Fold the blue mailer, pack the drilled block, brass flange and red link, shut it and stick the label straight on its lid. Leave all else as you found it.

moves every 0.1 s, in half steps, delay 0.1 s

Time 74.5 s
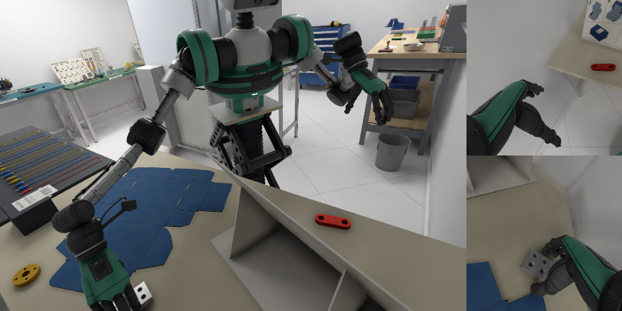C531 R430627319500600500565500424076t515501625i521592626m504592626r487593622l473593608e423576418 L592578423500600499453500588096t515512623i521394624m504394625r488393622l472396602e607585504

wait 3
R500498502
hold
R500498500
hold
hold
Rt500502500m500498500r500498500l500497501
Rt500508500i500494500m500492500r500493500l500491501
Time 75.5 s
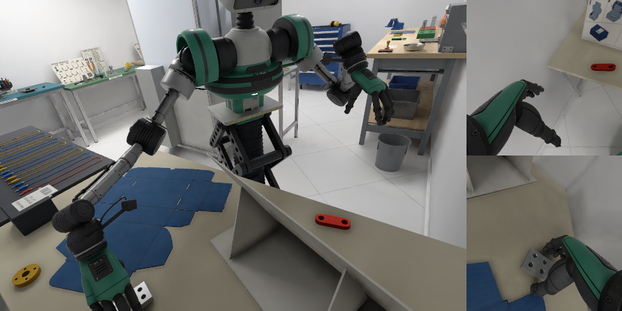C531 R430627319500600500565500424076t515501625i521592626m504592626r487593622l473593608e423576418 L592578423500600499453500588096t515512623i521394624m504394625r488393622l472396602e607585504

Rt500511500i500491500m500489500r500489500l500487501
Rt500511500i500491500m500488500r500489500l500490500
Rt500510500i500491500m500488500r500488500l500490500
Rt500510500i500490500m500489500r500489500l500496500
Rt500509500i500489500m500494500r500494500l500497500
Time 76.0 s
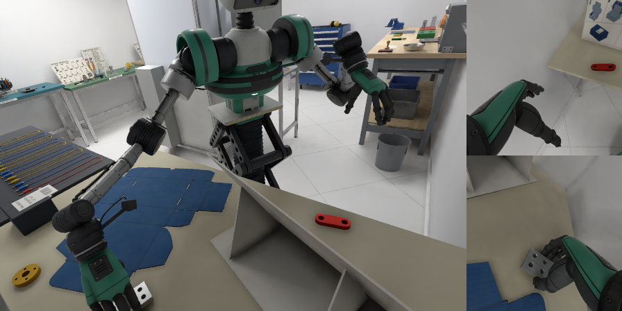C531 R430627319500600500565500424048t515515625i521580626m504576626r487577622l473575610e423576418 L592578423500600499453500588096t515512623i521394624m504394625r488393622l472396602e607585504

Rt500503499i500498499m500498499r501498499
Rt501515497i500496498m501496498r501497499
Rt502526494i500491497m501493497r501496499
Rt501528493i500489498m500492497
Rt501529492i500485497m500488497l500498500
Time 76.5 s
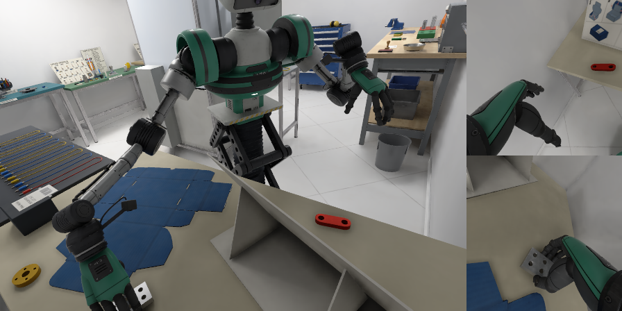C531 R430627319500600500565500424043t516518624i521576625m504575625r488574622l473574610e423576418 L592578423500600500453500588096t515512623i521394624m504394625r488393622l472396602e607585504

Rt500528493r500496499l500496500
hold
hold
R500476500
R501454506500502500500
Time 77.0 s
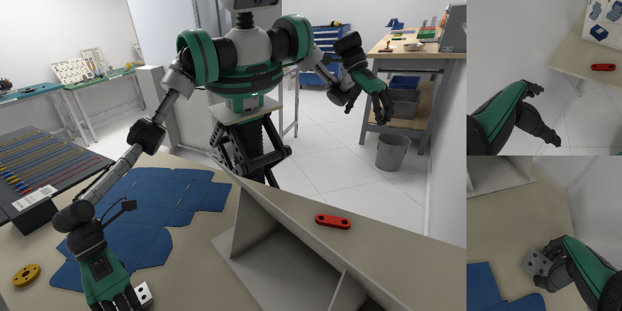C531 R430627319500600500565500424042t516518624i521575625m504574626r487574622l473570610e423576418 L592578423500600500453500588096t515512623i521394624m504394625r488393622l472396602e607585504

R510450534500514500500
R521462567500526500500
R530468591500534500500e470546603
R531466597500536500500e484544601
R531466597502538498500
